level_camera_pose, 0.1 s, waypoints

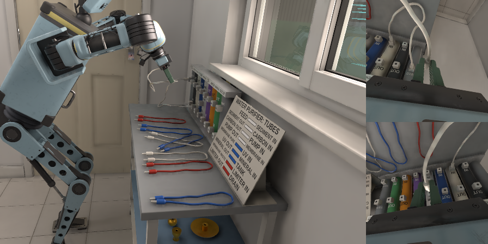R -32 307 1394, 50 86 9, -21 2 98, 13. L -88 303 1686, 49 86 10, -21 1 98, 13. Base. Camera 524, 3 35 94, 100 -8 0
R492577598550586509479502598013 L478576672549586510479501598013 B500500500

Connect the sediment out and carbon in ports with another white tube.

R492577598550586509480502598000 L479575669549586510478501598000 B500499500
